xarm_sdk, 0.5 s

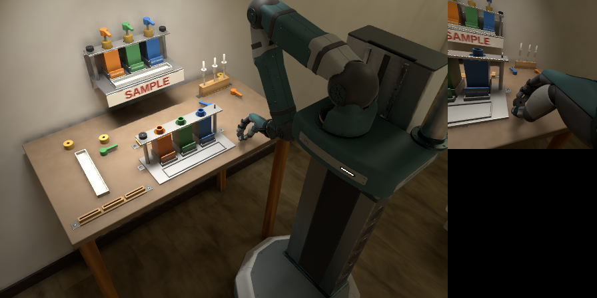R 79 -364 897, 37 -46 -81, -55 -81 21, 20, tips 15 29 124, 22 64 125, 4 65 125. Base. Camera 738 371 1720, -46 -58 -67, -79 61 2
arm.set_servo_cartesian([78.6, -364.2, 897.3, 165.4, -33.5, -26.0])
arm.set_gripper_position(179)
arm.move_thumb(15.3, 29.2, 124.0)
arm.move_index(21.6, 64.1, 124.8)
arm.move_middle(4.3, 64.8, 125.1)
base.move(0.0, 0.0, 0.0)

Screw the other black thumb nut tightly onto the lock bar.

arm.set_servo_cartesian([60.1, -403.7, 940.9, 167.8, -15.6, -16.6])
arm.set_gripper_position(50)
arm.move_thumb(16.1, 36.6, 122.1)
arm.move_index(21.3, 60.0, 123.6)
arm.move_middle(4.4, 62.2, 123.8)
